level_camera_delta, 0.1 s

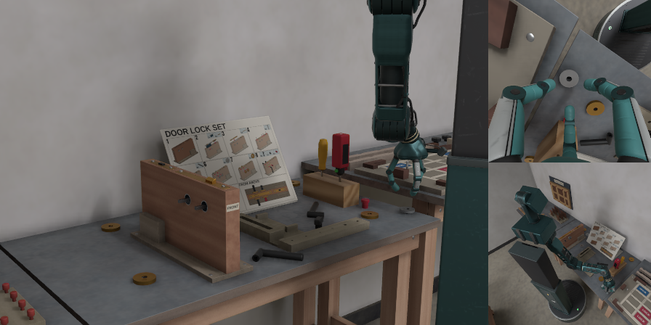R 499 510 1811, 0 100 0, -79 0 -62, 53, tips 0 -35 153, 30 18 153, -30 17 153. Base. Camera 592, 0 23 97, 100 0 0

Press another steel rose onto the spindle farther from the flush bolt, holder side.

R500501500t500500500i500500500m500500500 B500500500
